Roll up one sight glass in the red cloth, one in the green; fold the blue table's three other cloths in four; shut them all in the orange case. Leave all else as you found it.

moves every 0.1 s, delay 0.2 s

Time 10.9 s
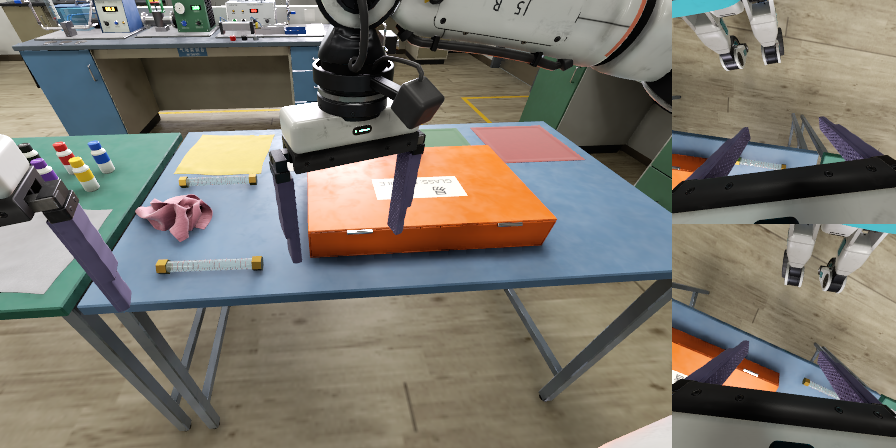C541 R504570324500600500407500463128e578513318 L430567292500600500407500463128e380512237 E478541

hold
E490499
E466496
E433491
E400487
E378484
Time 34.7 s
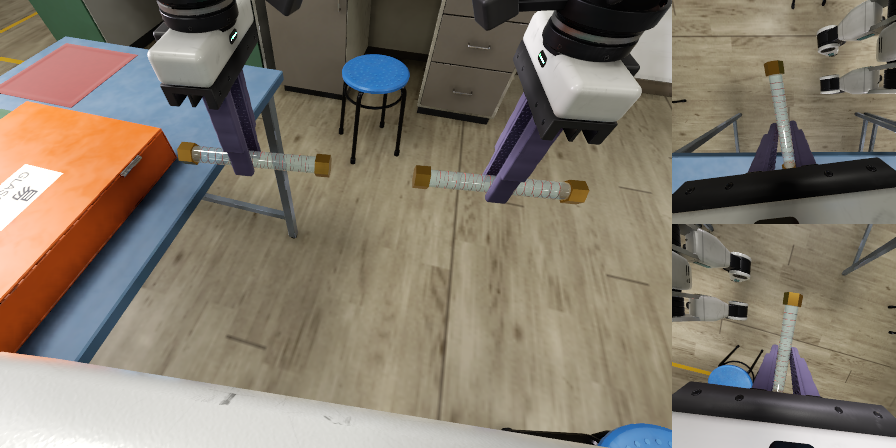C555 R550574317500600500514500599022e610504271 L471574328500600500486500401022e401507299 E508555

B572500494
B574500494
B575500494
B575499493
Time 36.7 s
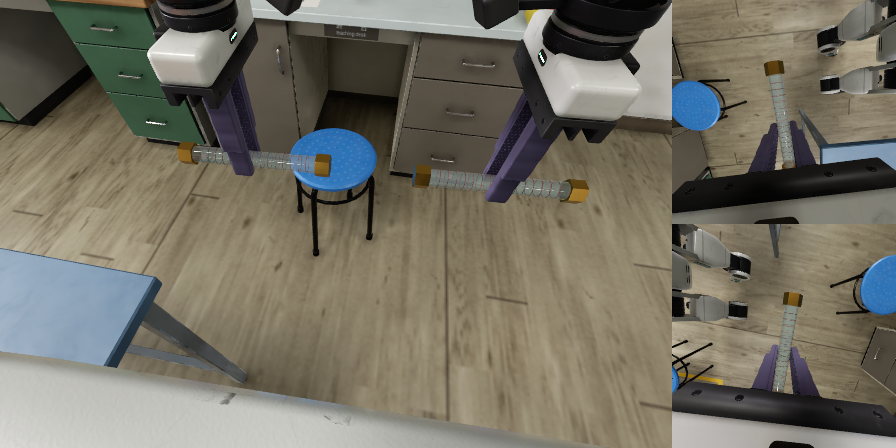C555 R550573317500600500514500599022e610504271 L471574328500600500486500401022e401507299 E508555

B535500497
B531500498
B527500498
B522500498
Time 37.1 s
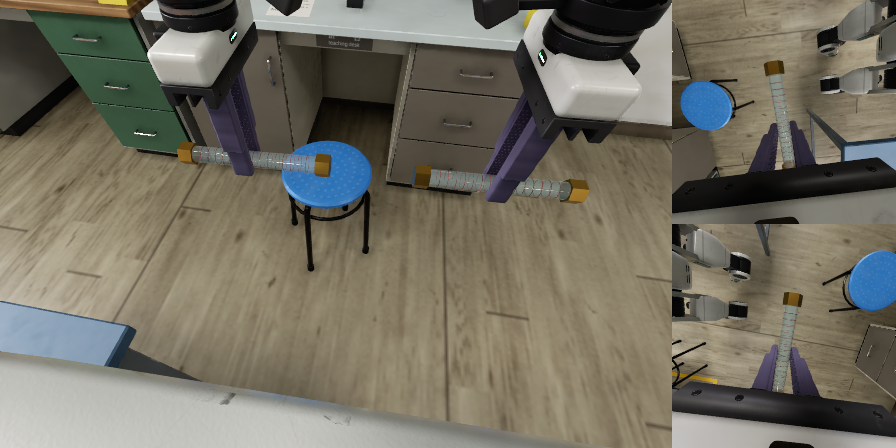C555 R550574317500600500514500599022e610504271 L471574328500600499486500401022e401507299 E508555

B517500498
B512500499
B508500499
hold
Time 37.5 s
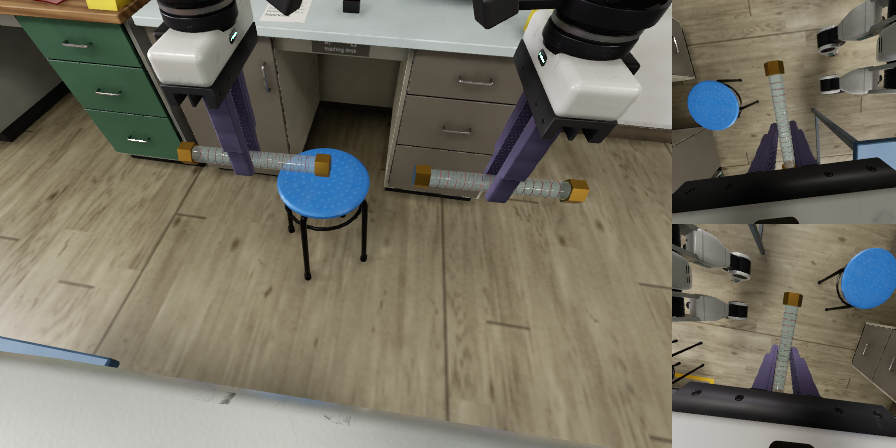C555 R550574317500600500514500599022e610504271 L471574328500600499486499401022e401507299 E508555

hold
hold
hold
hold
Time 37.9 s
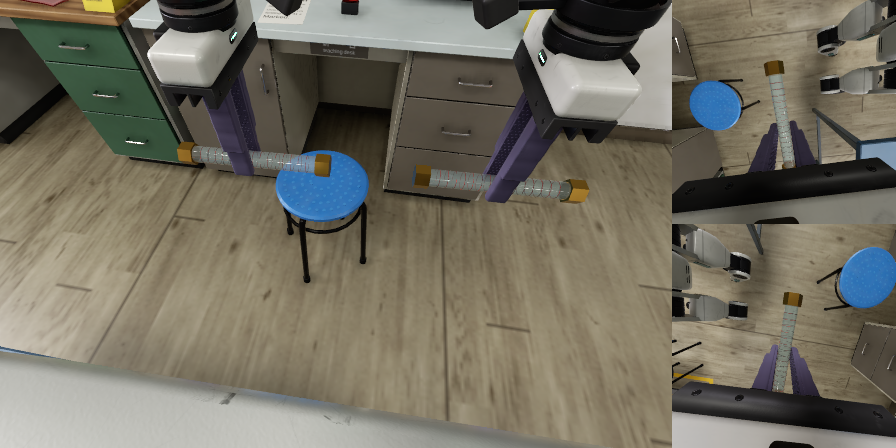C555 R550574317500600500514500599022e610504271 L471574328500600500486500401022e401507299 E508555

B500500499
B500500492
B501500479
B503500464
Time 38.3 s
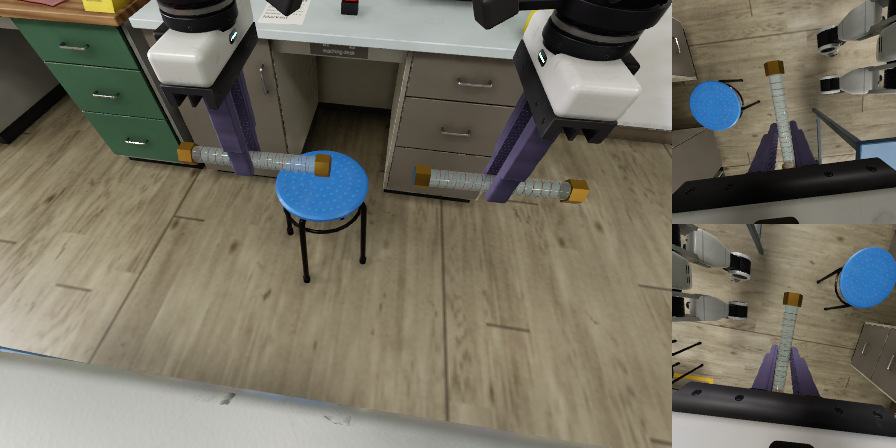C555 R550573317500600500514500599022e610504271 L471574328500600500486500401022e401507299 E508555

R501500500 L502500500 B504500451
B504500441
R501499499 L501499500 B505500434
R501499499 B505499429
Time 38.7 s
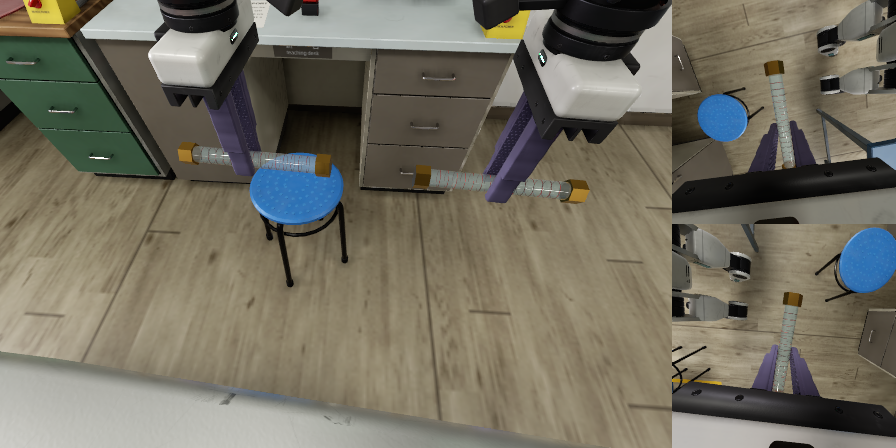C555 R550574317500600500514500599022e608504274 L471574328500600500486500401022e400507297 E508555

B505499428
B505500431
B504500437
B503500446
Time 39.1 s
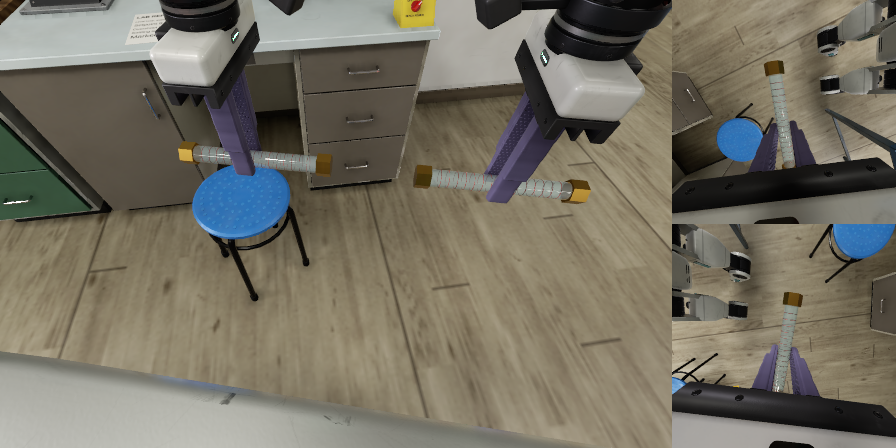C555 R550573317500600500514500599022e608504274 L471574328500600499486499401022e399507297 E508555

B503500458
B502500471
L499500500 B501500486
R498499500 L498500499 B501500499
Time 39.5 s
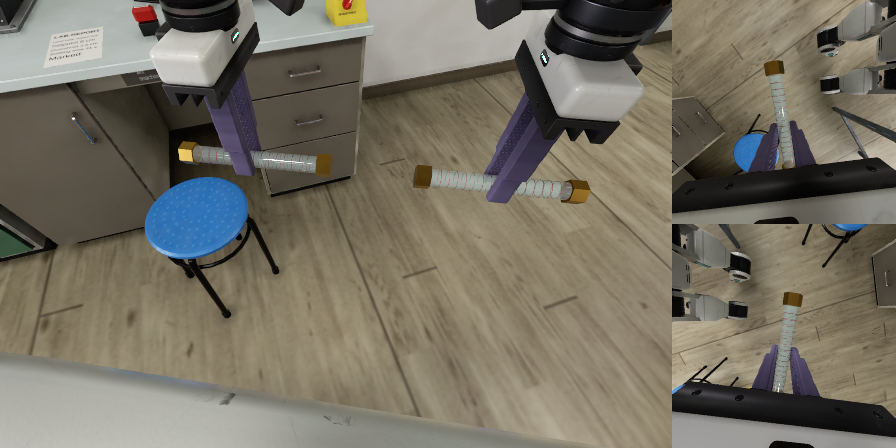C555 R550573317500600500514500599022e609504272 L471574328500600500486500401022e401507298 E508555

B503500508
B506500514
B509500520
B512500526
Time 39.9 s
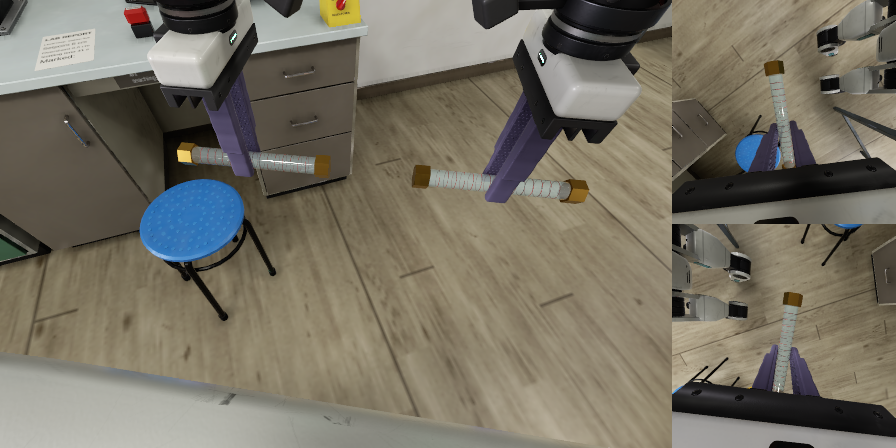C555 R550573317500600500514500599022e610504271 L471574328500600500486500401022e402507300 E508555

B515500531
B518501537
R500500501 L499499500 B520501543
R499500501 B522501549
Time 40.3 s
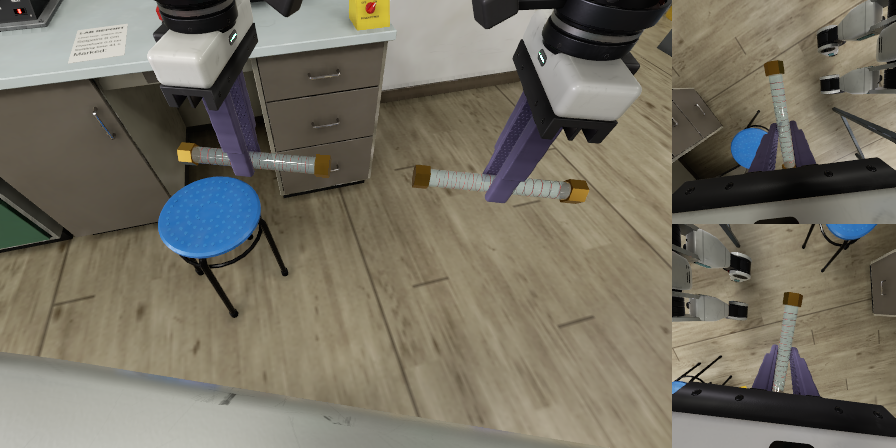C555 R550573317500600500514500599022e609504272 L471574328500600500486500401022e401507299 E508555

B525501554
B527501558
B529502562
B531502567
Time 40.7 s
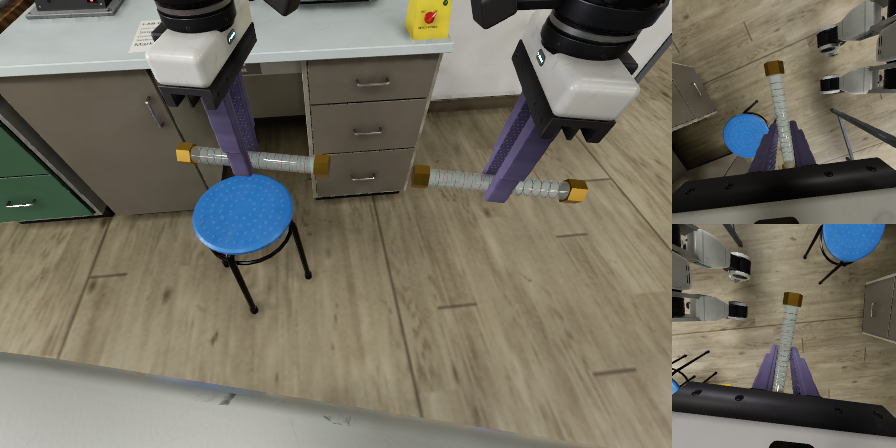C555 R550573317500600500514500599022e609504272 L470574328500600500486500401022e401507299 E508555

R499499500 L499500500 B533502571
B534502574
B535503576
B536503579
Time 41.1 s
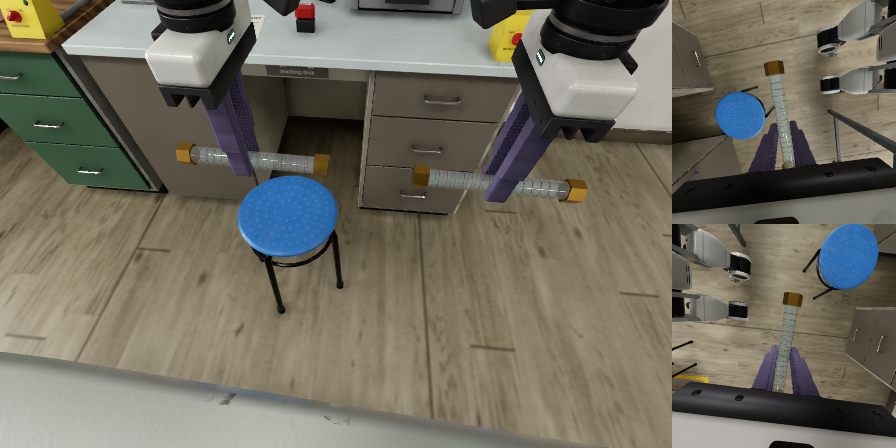C555 R550573317500600500514500599022e609504272 L470574328500600500486500401022e401507299 E508555

B537503581
B538503583
B539503584
B539503585
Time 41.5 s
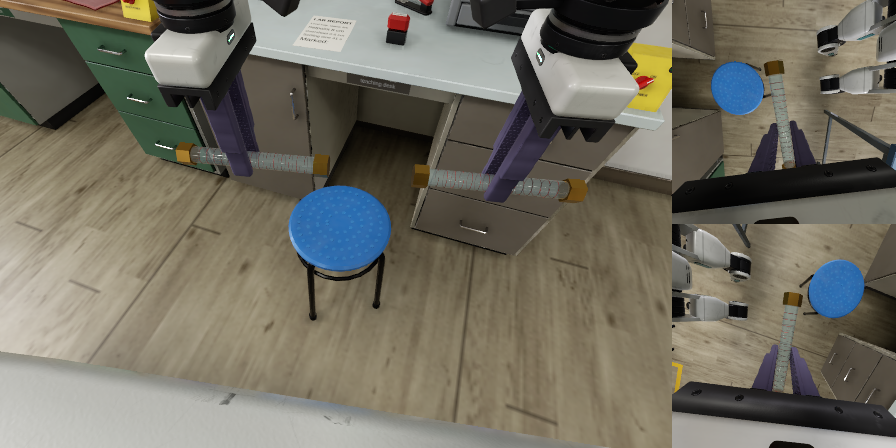C555 R550573317500600500514500599022e609504272 L470574328500600500486500401022e401507299 E508555

B539503585
B539503585
B539503584
B538503582
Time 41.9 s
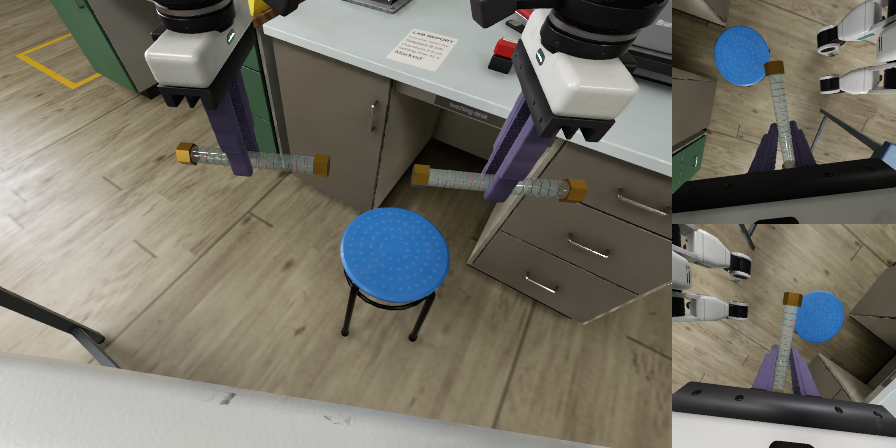C555 R550573317500600500514500599022e611504266 L470574328500600500486500401022e403507300 E508555

B537503580
B536502578
B535502576
B533502573
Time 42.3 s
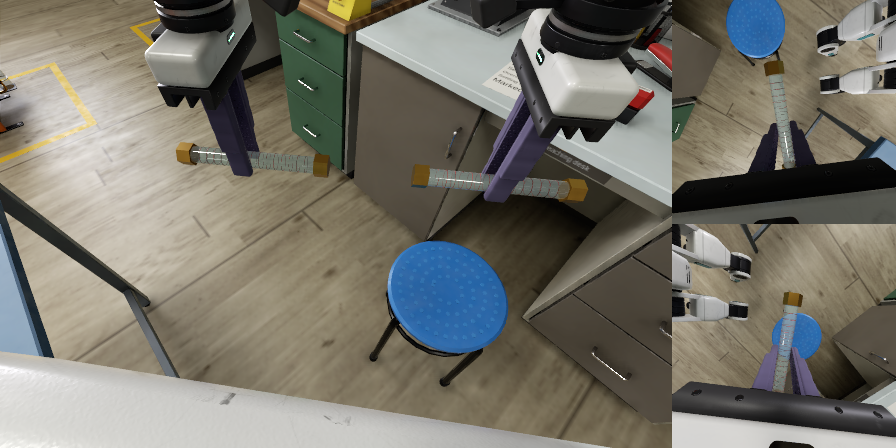C555 R550573317500600500514500599022e610504266 L470574328500600500486500401022e403507300 E508555

B532502570
B530502566
B528502561
B526502556
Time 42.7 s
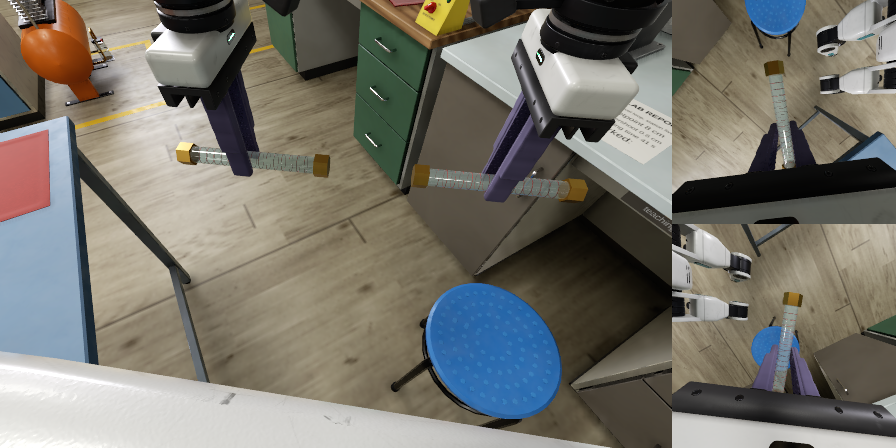C555 R550573317500600500514500599022e610504267 L470574328500600500486500401022e403507300 E508555

B524501552
B522501547
L501499500 B519500541
B517500536
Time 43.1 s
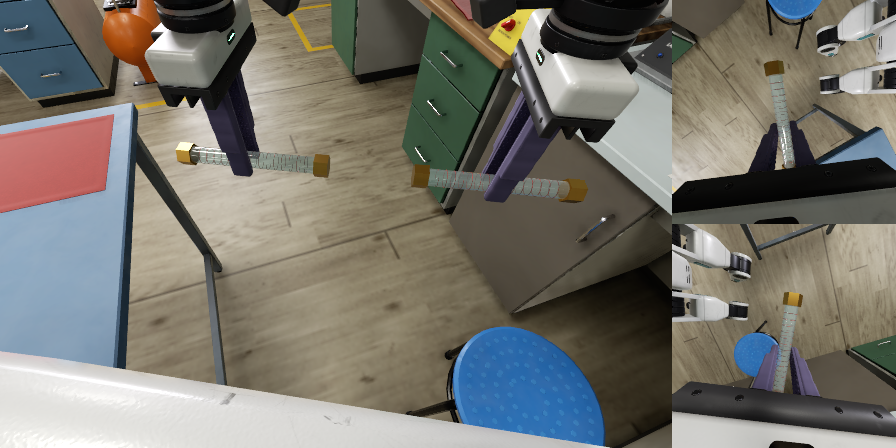C555 R550573317500600500514500599022e610504268 L470574328501600500486500401022e402507300 E508555

B514500530
R501500499 B511501524
B508500517
R501499499 L501499499 B505500511
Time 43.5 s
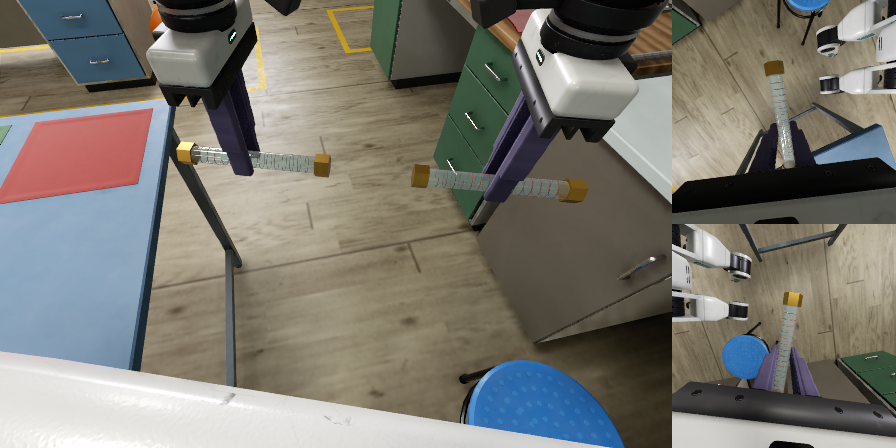C555 R550573317500600500514500599022e610504270 L471574328500600500486500401022e402507299 E508555

B502500505
hold
hold
hold
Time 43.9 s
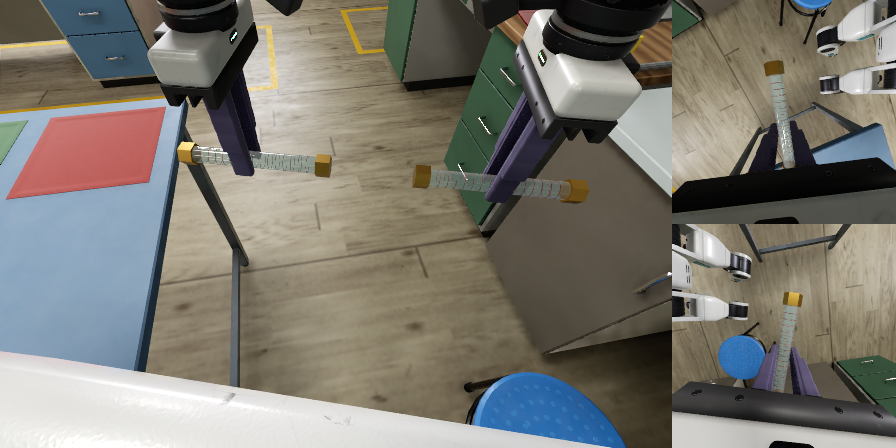C555 R550574317500600500514500599022e610504271 L471574328500600500486500401022e401507299 E508555

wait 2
B501500501
B504500503
B506500505
B507500506
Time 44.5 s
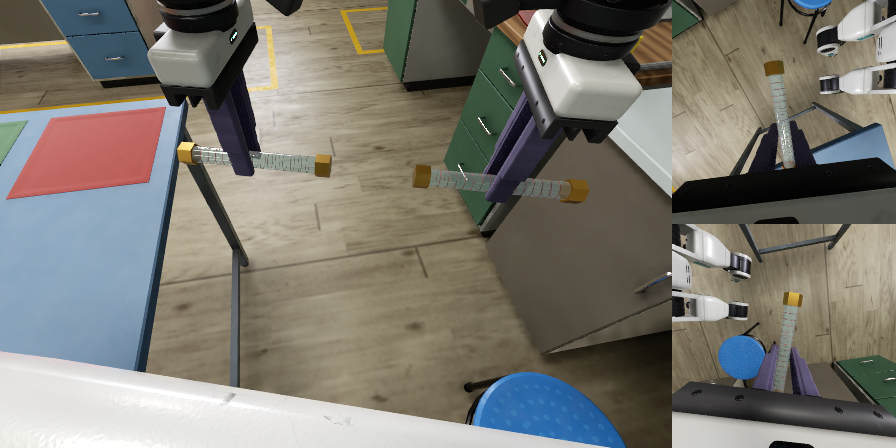C555 R550573317500600500514500599022e610504271 L471574328500600500486500401022e401507299 E508555

B508500507
B509500508
B510500509
B510500508
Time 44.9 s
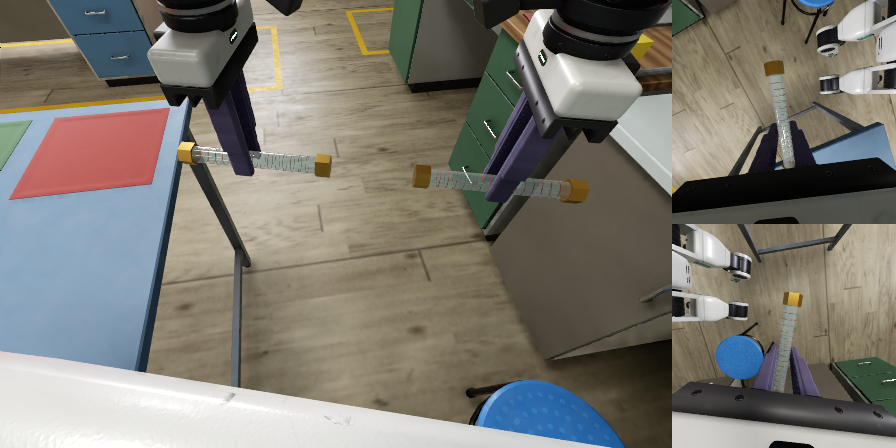C555 R550573317500600500514500599022e610504272 L471574328500600500486500401022e401507300 E508555

B509500508
B508500507
B507500506
B506500504
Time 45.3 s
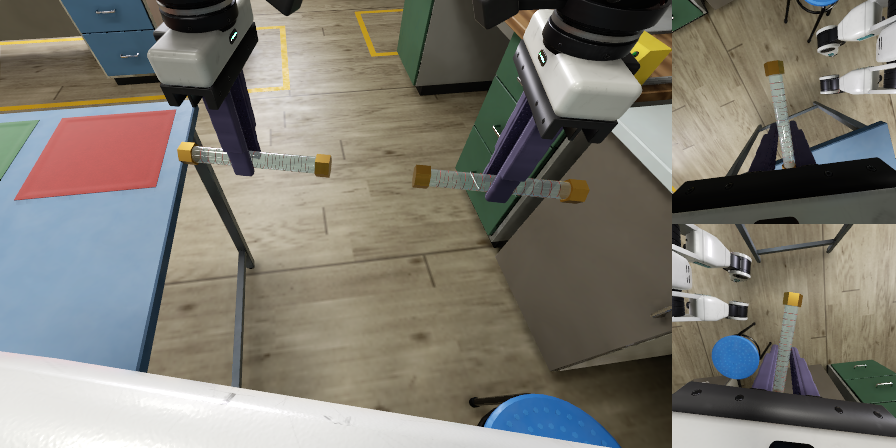C555 R550573317500600500514500599022e610504272 L471574328500600500486500401022e401507299 E508555

B504500503
hold
hold
hold
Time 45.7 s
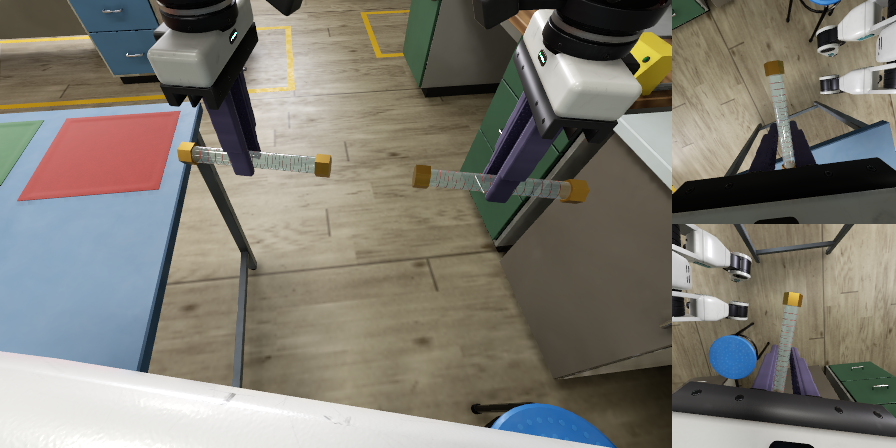C555 R550573317500600500514500599022e610504271 L471574328500600500486500401022e401507299 E508555

hold
hold
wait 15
B500500504
B500500517
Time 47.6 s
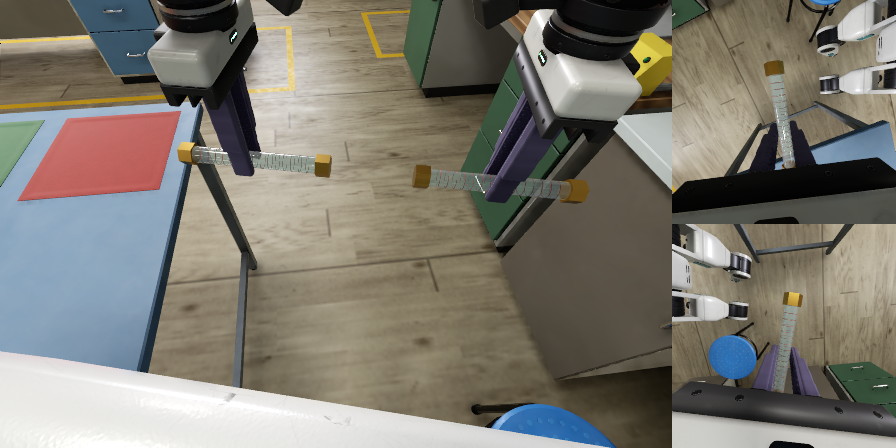C555 R550573317500600500514500599022e610504271 L471574328500600500486500401022e401507299 E508555

B500500535
R498499500 L498500500 B500500547
B500500547
B500500537
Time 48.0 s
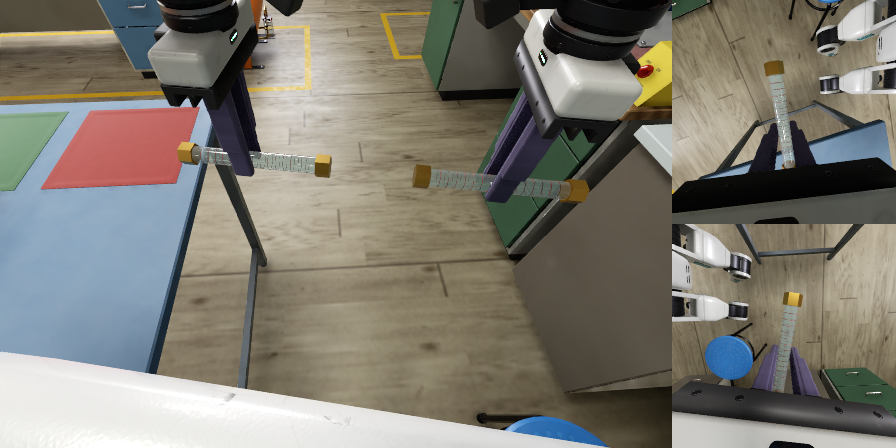C555 R550573317500600500514500599022e611504269 L471574328500600500486500401022e403507301 E508555

R501500500 B500500519
L502499500 B501500504
R502500500 B503500498
B506500499
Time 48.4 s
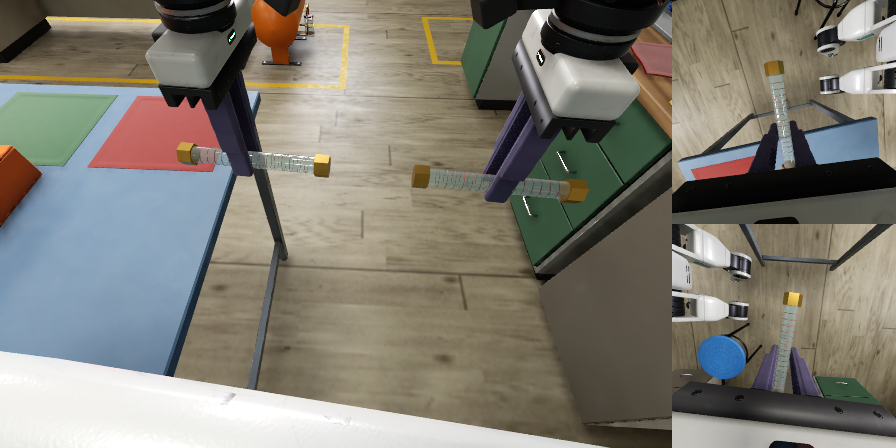C555 R550573317500600500514500599022e609504272 L471574328501600500486500401022e401507299 E508555

B508500500
B509500500
B509500500
B507500500
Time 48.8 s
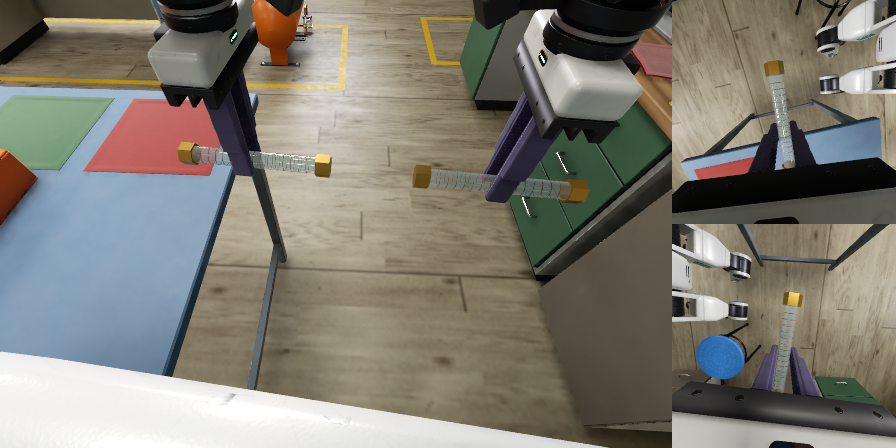C555 R550573317500600500514500599022e610504271 L471574328500600500486500401022e401507299 E508555

B505499501
hold
B495500495
B489499489
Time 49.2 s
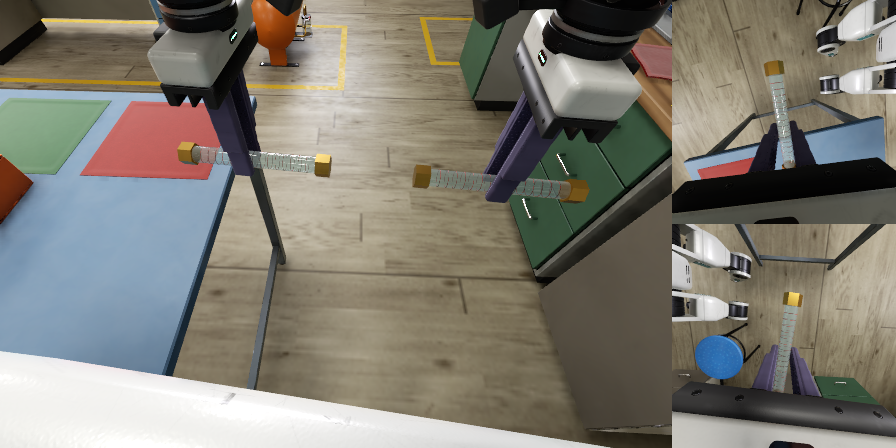C555 R550574317500600500514500599022e610504271 L471574328500600500486500401022e401507299 E508555

B489499488
hold
hold
hold
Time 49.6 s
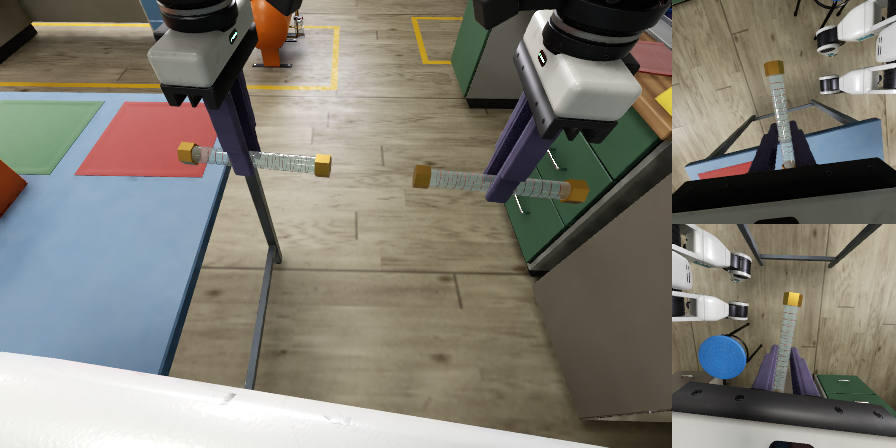C555 R550573317500600500514500599022e609504272 L471573328500600500486500401022e401507300 E508555

hold
hold
hold
hold
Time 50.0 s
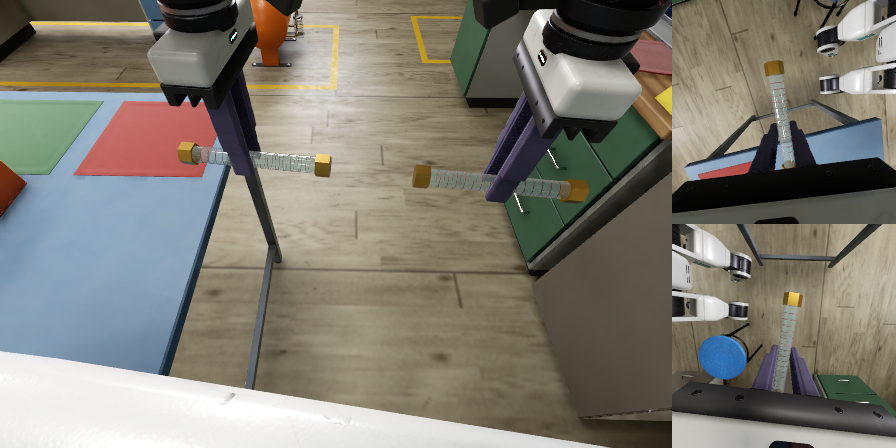C555 R550573317500600500514500599022e610504272 L471574328500600500486500401022e401507300 E508555

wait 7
E503498
E520492
E548481
E582469
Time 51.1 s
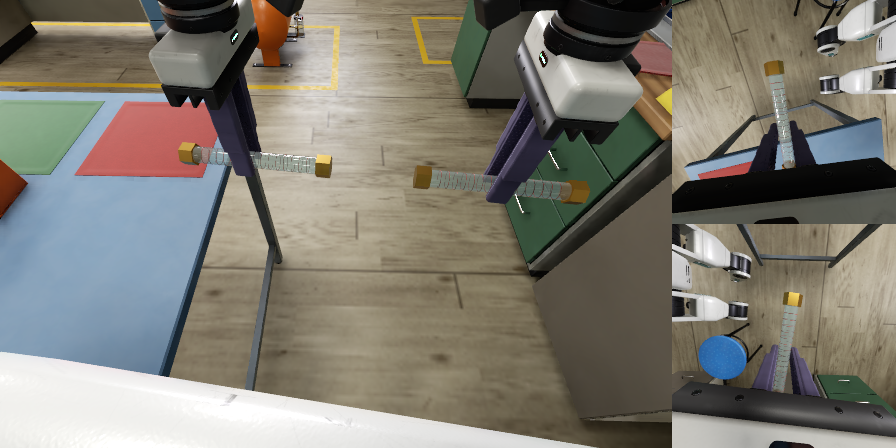C555 R551574317500600500515500599022e610504270 L472574328500600500485500401022e402507300 E508555

E612457
E635448
E647443
E648443
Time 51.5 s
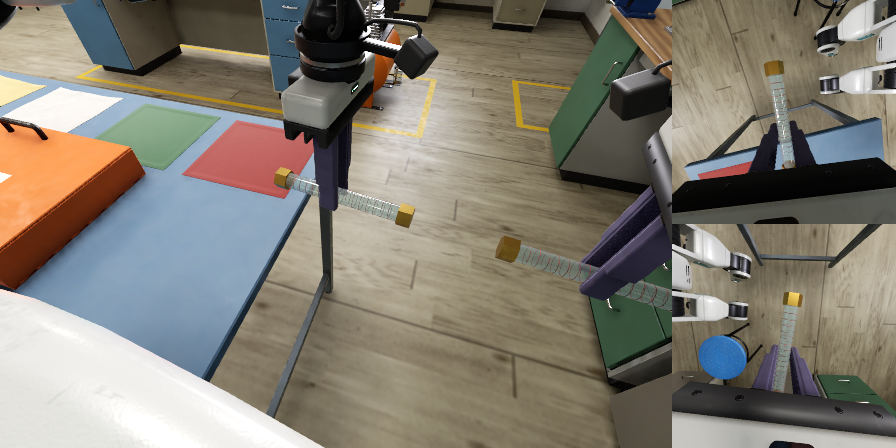C547 R577576291500600500549500587022e616506228 L507576330500600500452500412022e432510328 E529547

E637447
E615455
E584467
E549481
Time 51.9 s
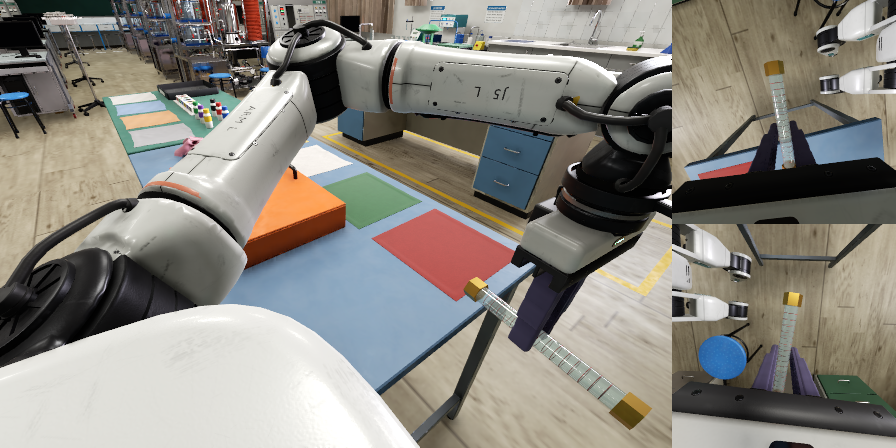C533 R598581232500600500591500543022e592511158 L564581305500600500410500457022e501515347 E565533

hold
hold
hold
hold
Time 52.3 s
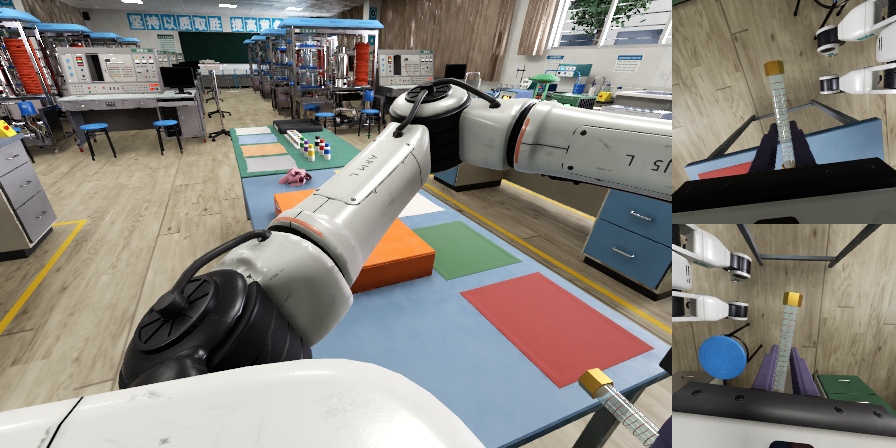C528 R596583210500600500598500521022e574513138 L579583288500600500402500479022e528517343 E578528

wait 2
E498501
E484506
E458515
E426526
E395536
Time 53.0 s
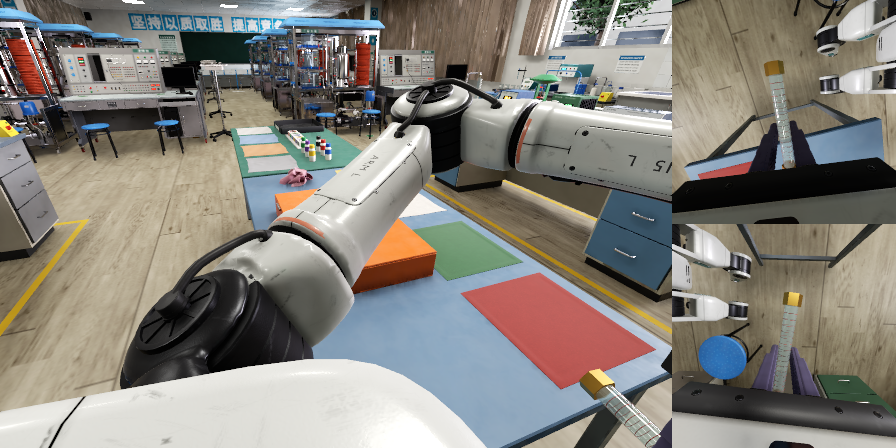C528 R596583211500600500597500522022e575513139 L578583289500600500403500478022e527517343 E577528

E370545
E353551
E346553
E349552
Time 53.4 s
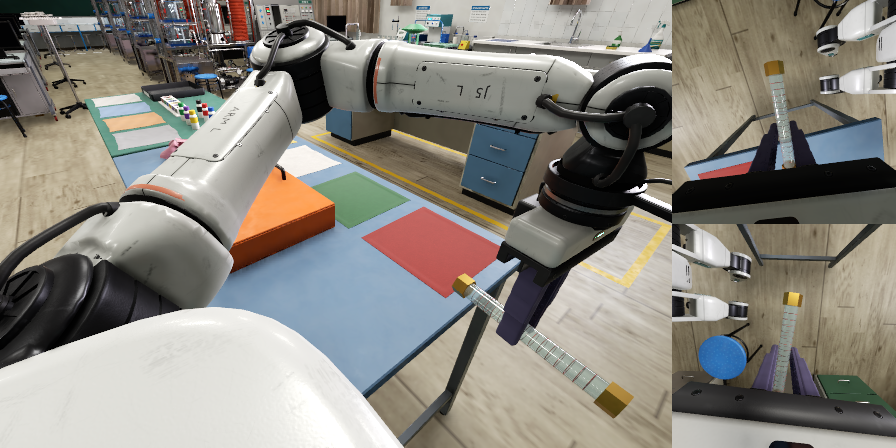C538 R593579258500600500577500564022e607510184 L542579319500600500423500436022e471513344 E550538

E363547
E386540
E416529
E450517
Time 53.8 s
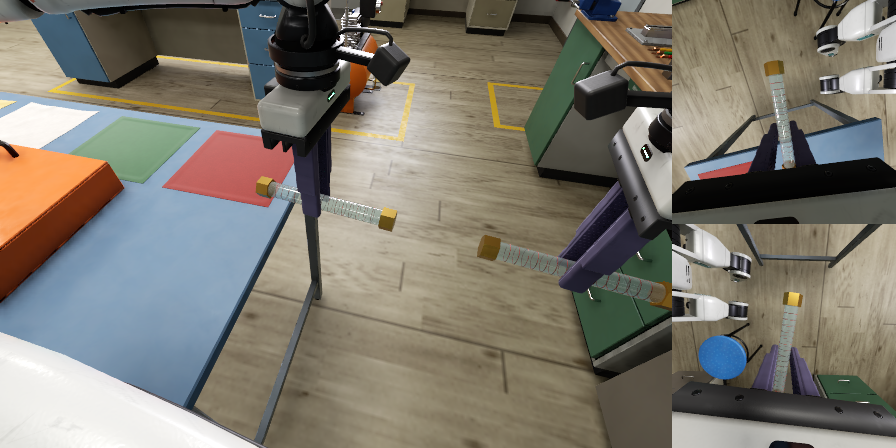C549 R563575306500600500530500596022e614506252 L486575330500600500471500404022e413509313 E517549

hold
hold
hold
hold
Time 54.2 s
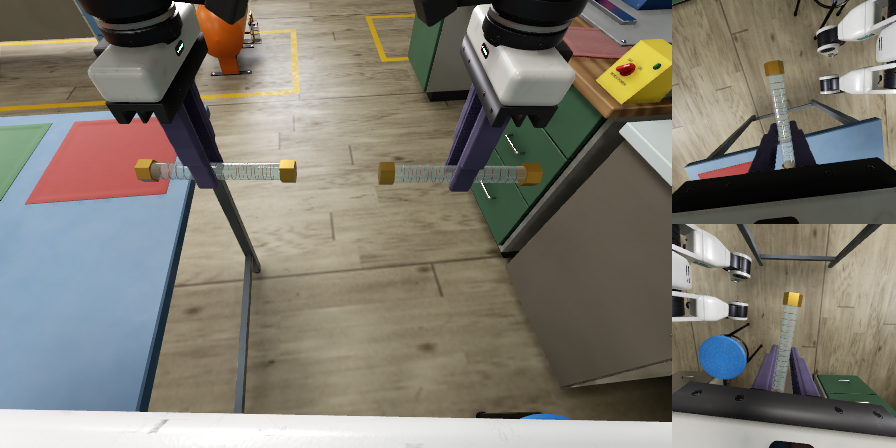C555 R539574323500600500501500600022e604504285 L459574323500600500499500400022e393507286 E500555

hold
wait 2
B493500503
B481500508
B467500514
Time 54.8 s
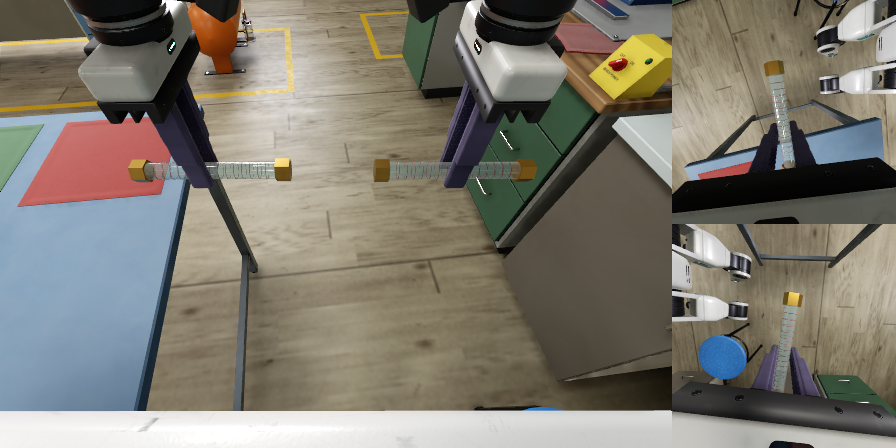C555 R538574323500600500500500600022e603504286 L458574323500600499500499400022e393507284 E500555

B455499519
B446499523
B440499526
L499499499 B438498527
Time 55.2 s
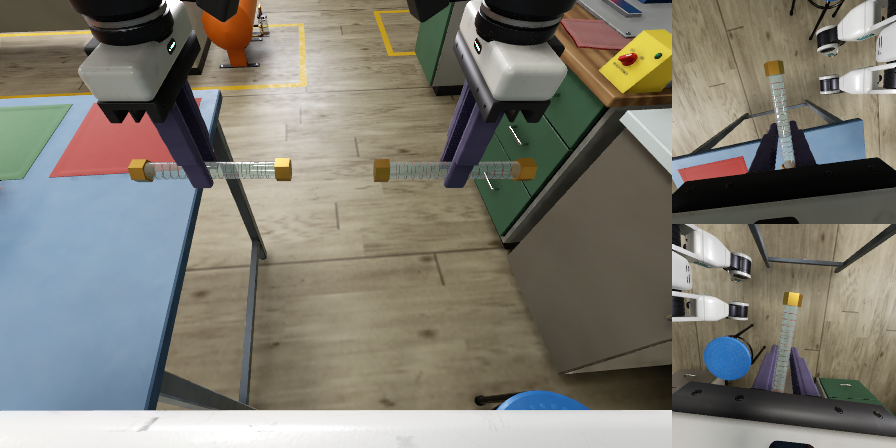C555 R538574323500600500500500600022e604504288 L458574323500600499500499400022e394507289 E500555

B440498526
B445499524
R500500501 B453499520
B463499516
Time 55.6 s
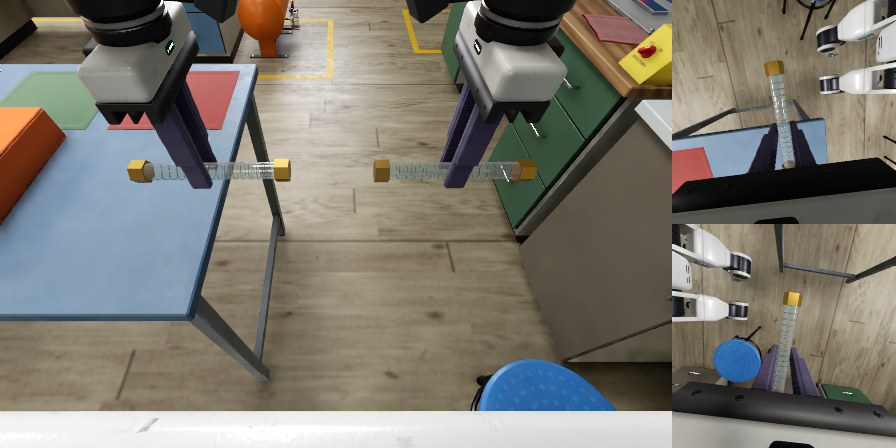C555 R538573323500600500500500600022e604504289 L458574323500600500500500400022e393507289 E500555

L502500501 B475500511
B489500505
B499500503
B502500507
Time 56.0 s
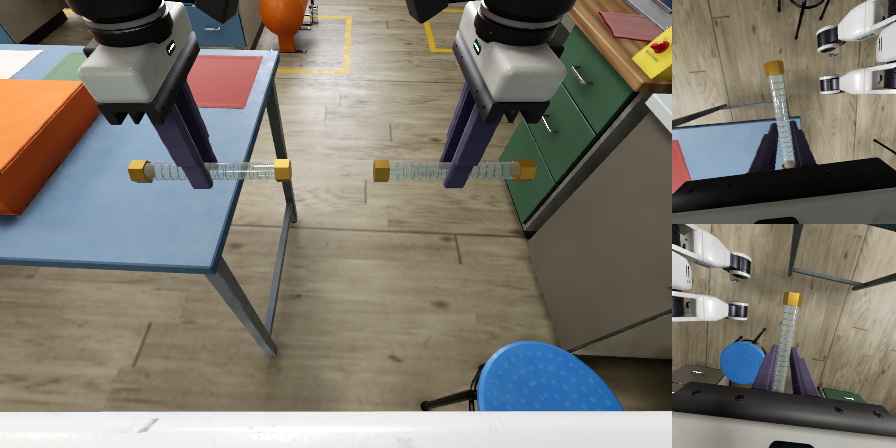C555 R538573323500600500500500600022e603504287 L458573323500600500500500400022e393507285 E500555

B502500515
L499499499 B501500522
B501500529
L499500500 B502500535
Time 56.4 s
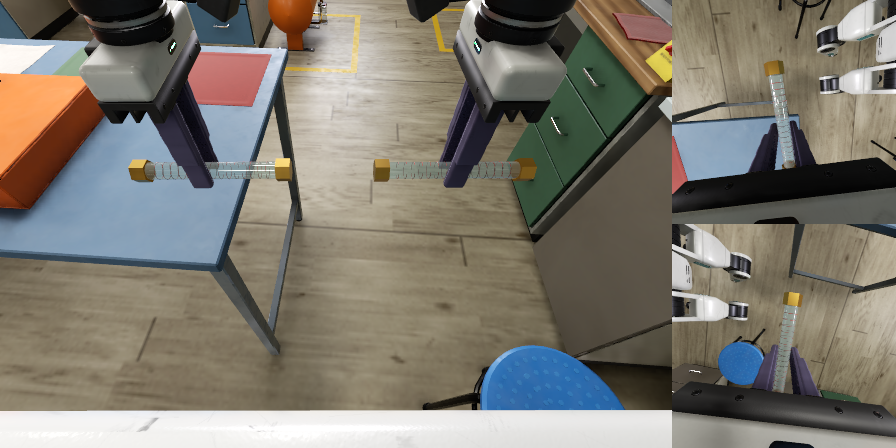C555 R538574323500600500500500600022e604504285 L458574323500600500500500400022e394507286 E500555

B502500541
B503500546
R499499500 B503500552
B504500557
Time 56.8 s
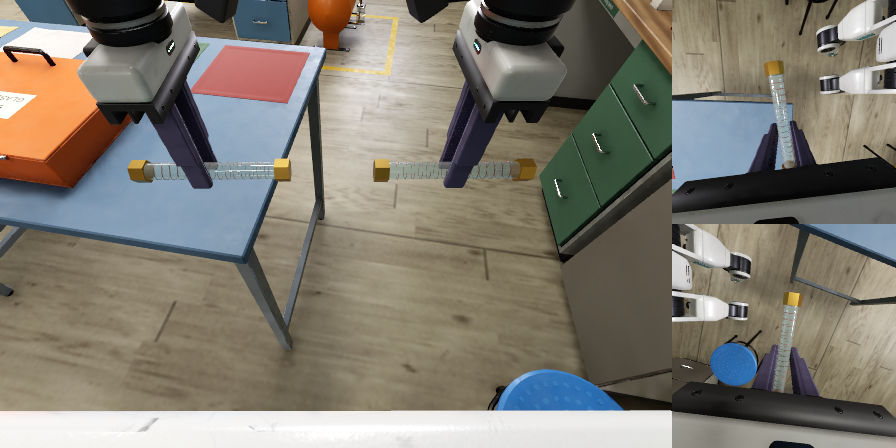C555 R538574323500600500500500600022e604504284 L458574323500600500500500400022e394507286 E500555

L499499500 B504501562
B504501566
B504500570
B505500574
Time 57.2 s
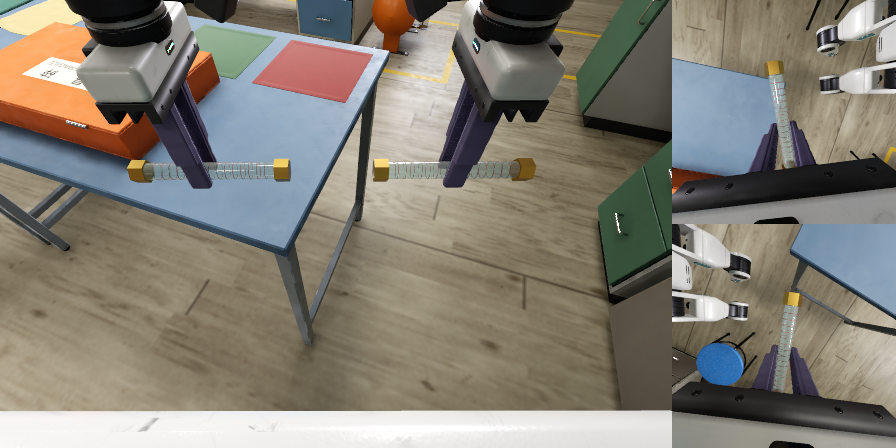C555 R538573323500600500500500600022e603504286 L457574323500600500500500400022e393507285 E500555

R500500500 B506500577
B506500580
B505501582
L500499499 B505501583
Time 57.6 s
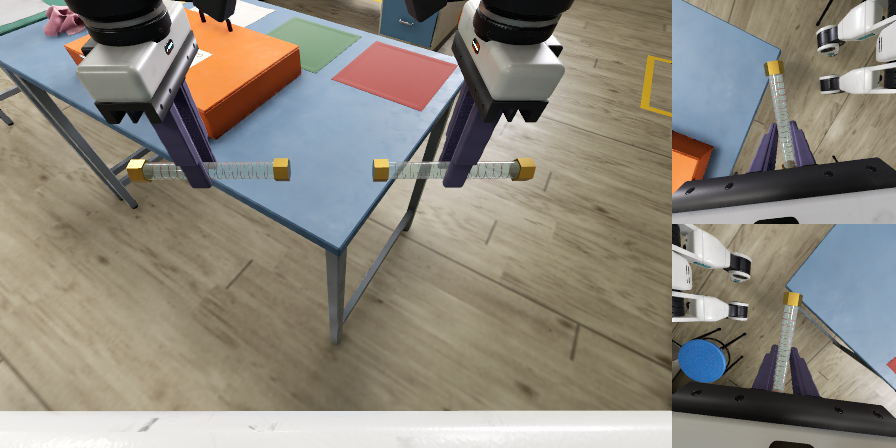C555 R538574323500600500500500600022e605504283 L457574323501600500500500400022e395507287 E500555

B505500583
B506500584
B506501584
B505501583
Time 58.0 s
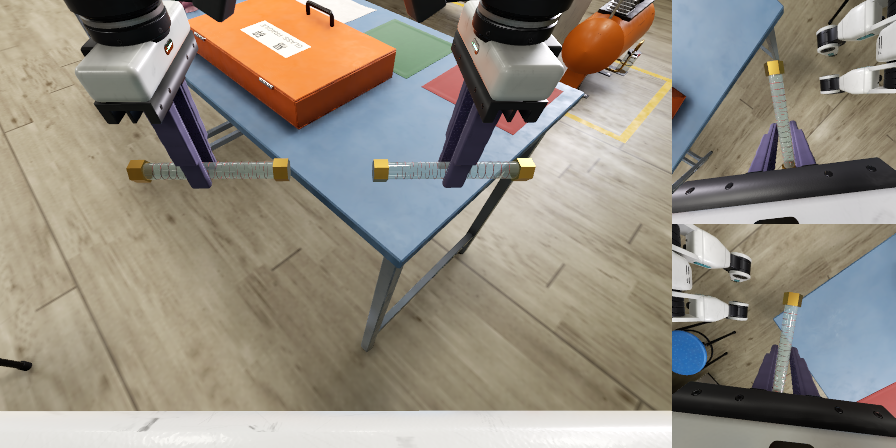C555 R538574323500600500500500600022e603504287 L457574323501600500500500400022e392507285 E500555

B505500582
R500499499 B505500580
B505500577
B505500575
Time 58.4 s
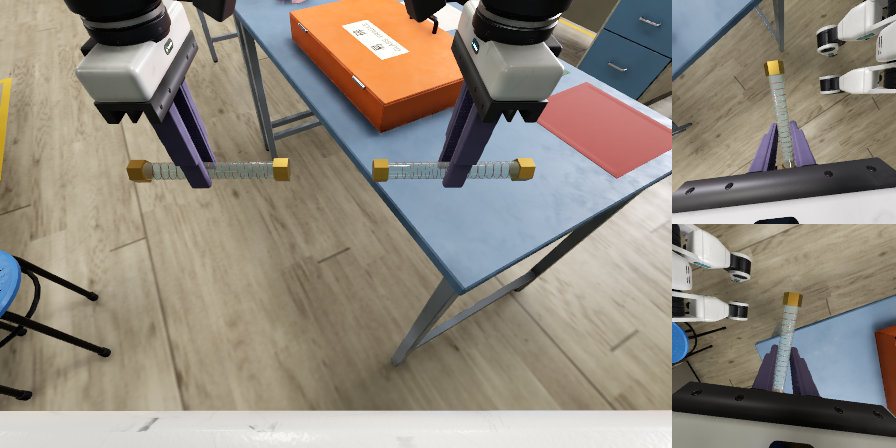C555 R538574323500600500500500600022e603504287 L457574323501600500500500400022e392507285 E500555

B505500572
B505501568
B504501563
B504500558
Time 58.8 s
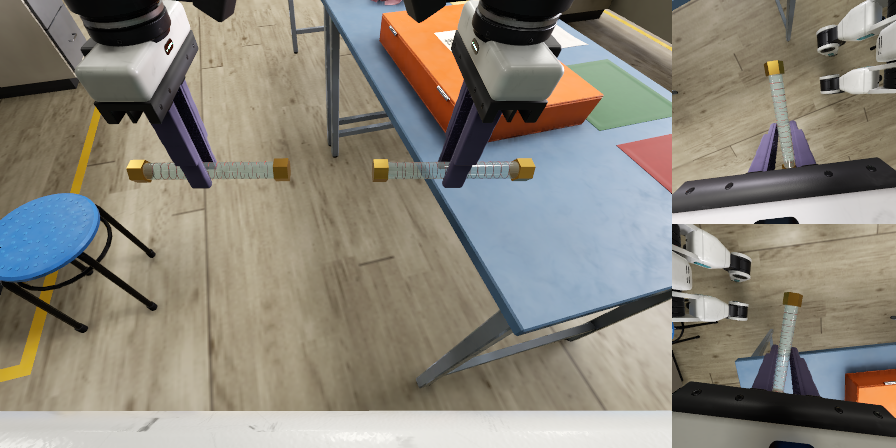C555 R537574323500600500500500600022e605504284 L457574323501600500500500400022e394507287 E500555

B503500553
B503500548
B503500542
R501499500 L501500500 B503500536
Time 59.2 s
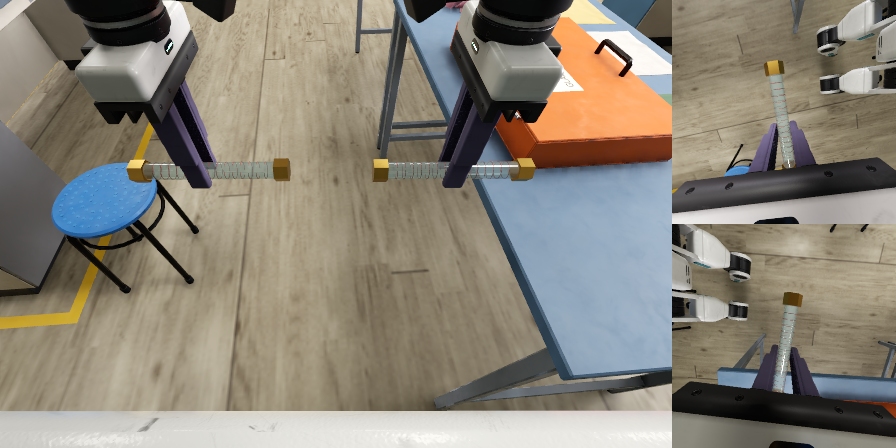C555 R537574323500600500500500600022e604504285 L457574323501600500500500400022e394507286 E500555

B502500530
B501500524
B501500517
R501500499 L501499500 B501500510
